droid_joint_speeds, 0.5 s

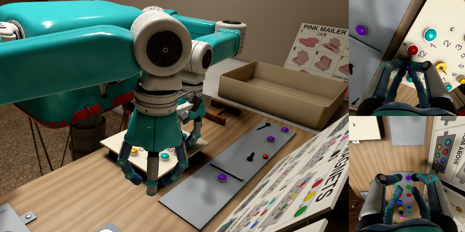R joints 86 57 -59 89 -86 102 -79, 520 -256 134, -1 -1 -100, 63 -78 0, 31, tips 0 -22 123, 22 0 123, 0 22 123, -22 0 123. L joints 94 21 -72 88 -90 91 -22, 429 -22 57, 1 0 -100, -29 -96 -1, 11, tips 0 12 123, 13 0 123, 0 -13 123, -13 0 123. Torso joints 311. Base. Camera 735 -515 419, -51 73 -46, 80 60 6

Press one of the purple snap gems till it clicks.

[0.00, 0.00, 0.00, 0.00, 0.00, 0.00, 0.00, 0.76, 0.000, 0.000, 0.000, 0.000, 0.000, 0.000, 0.000, 0.000, 0.000, 0.000, 0.000, 0.000, 0.00, 0.00, 0.00, 0.00, 0.00, -0.01, -0.01, 1.00, 0.000, 0.000, 0.000, 0.003, 0.000, 0.000, 0.000, -0.004, 0.002, -0.003, 0.000, 0.001, -0.001, 0.000, 0.000, 0.000]
